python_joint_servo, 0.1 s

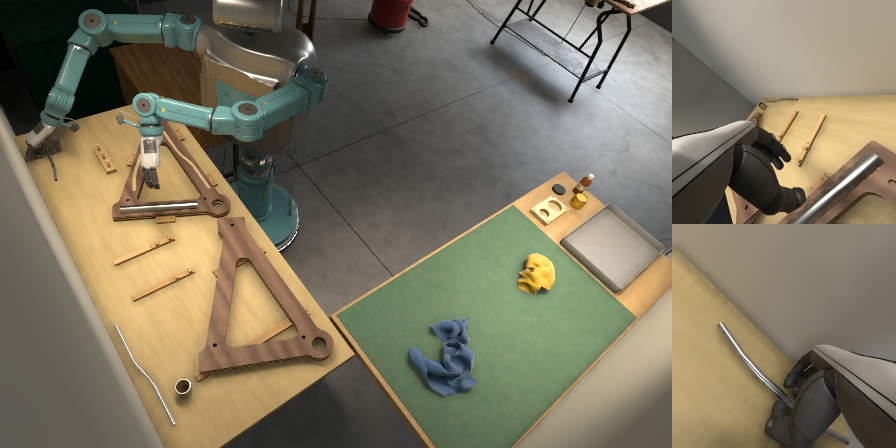R joints 96 66 -116 80 55 -39 66, 565 -509 -5, 0 0 -100, 89 -45 0, 11, tips 17 28 106, 18 65 107, 6 43 74. L joints 102 -9 -90 64 58 -103 105, 566 -39 170, 0 1 -100, -79 -61 0, 38, tips 16 -20 124, 21 -73 125, 4 -73 125. Torso joints 289. Base. Camera 1263 700 1275, -60 -13 -79, -41 90 16
right.servo_j([1.672, 1.145, -2.029, 1.396, 0.968, -0.676, 1.160])
right.gripper.move(0.011)
right.move_thumb(0.017, 0.028, 0.106)
right.move_index(0.018, 0.065, 0.107)
right.move_middle(0.006, 0.043, 0.074)
left.servo_j([1.774, -0.155, -1.563, 1.112, 1.004, -1.805, 1.837])
left.gripper.move(0.038)
left.move_thumb(0.016, -0.020, 0.124)
left.move_index(0.021, -0.073, 0.125)
left.move_middle(0.004, -0.073, 0.125)
torso.move(0.289)
base.move(0.000, 0.000, 0.000)

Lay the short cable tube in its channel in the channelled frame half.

right.servo_j([1.667, 1.142, -2.031, 1.393, 0.968, -0.674, 1.162])
right.gripper.move(0.007)
right.move_thumb(0.017, 0.033, 0.106)
right.move_index(0.018, 0.061, 0.108)
left.servo_j([1.774, -0.157, -1.563, 1.109, 1.004, -1.804, 1.836])
left.move_thumb(0.015, -0.020, 0.124)
